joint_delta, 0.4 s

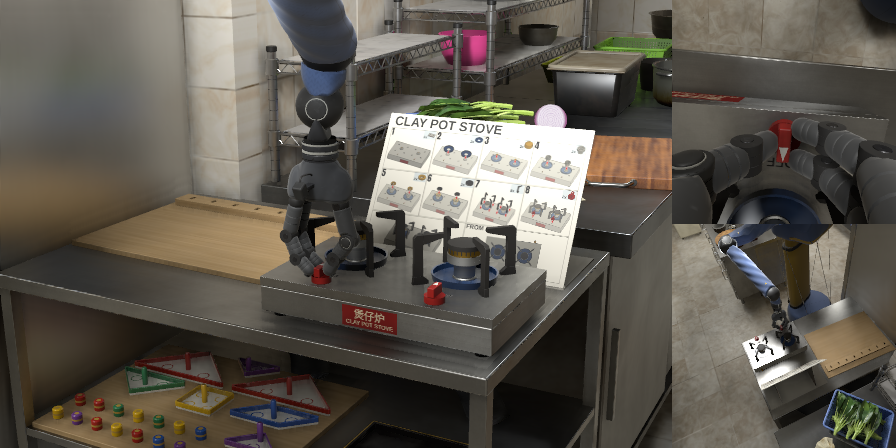R joints 94 108 -122 104 -64 -7 20, 301 -816 885, 0 1 -100, 44 90 1, 9, tips 0 -16 177, 15 15 178, -15 15 177. Torso joints 867. Base. Camera -1323 -909 1450, 96 4 -29, 4 -100 -2

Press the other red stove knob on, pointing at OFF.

R500499498499501501500516t500492500i500508501m500510501 B500500500
